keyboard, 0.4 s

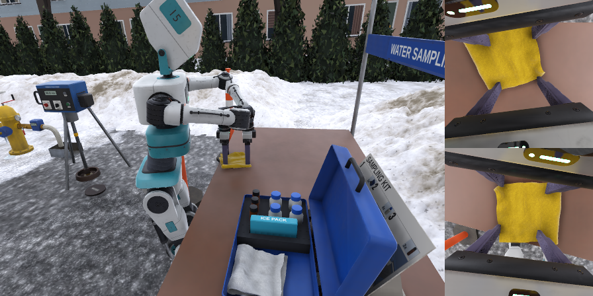R -11 649 1294, 0 100 4, -8 4 -100, 100. L 107 650 1287, 1 100 3, 8 -3 100, 100. Base. Camera 667, -2 42 91, 100 5 0

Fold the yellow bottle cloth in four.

R> r15 x10 L> d1 r25 w2
